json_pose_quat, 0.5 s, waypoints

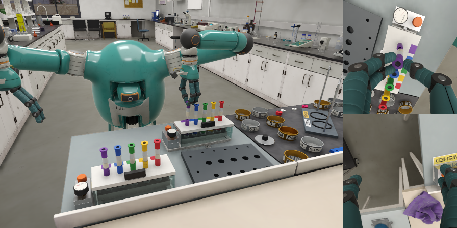R 553 -316 237, 1 0 -100, 0 100 0, 126, tips 0 -75 146, 12 74 147, -12 74 147. L 380 241 195, 1 1 -100, -92 -40 -1, 10, tips 0 13 145, 12 -14 147, -12 -14 147. Camera 1217 45 527, -90 14 -41, 15 99 1
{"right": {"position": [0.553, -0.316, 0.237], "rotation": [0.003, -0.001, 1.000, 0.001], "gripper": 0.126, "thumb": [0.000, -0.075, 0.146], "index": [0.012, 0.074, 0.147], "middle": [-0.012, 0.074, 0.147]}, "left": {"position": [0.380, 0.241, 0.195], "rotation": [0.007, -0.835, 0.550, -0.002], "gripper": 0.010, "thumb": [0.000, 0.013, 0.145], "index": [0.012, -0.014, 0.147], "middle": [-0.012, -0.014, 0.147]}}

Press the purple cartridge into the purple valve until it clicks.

{"left": {"position": [0.381, 0.240, 0.192], "rotation": [0.011, -0.833, 0.553, -0.015], "gripper": 0.000, "thumb": [0.000, 0.006, 0.143], "index": [0.012, -0.007, 0.144], "middle": [-0.012, -0.007, 0.144]}}
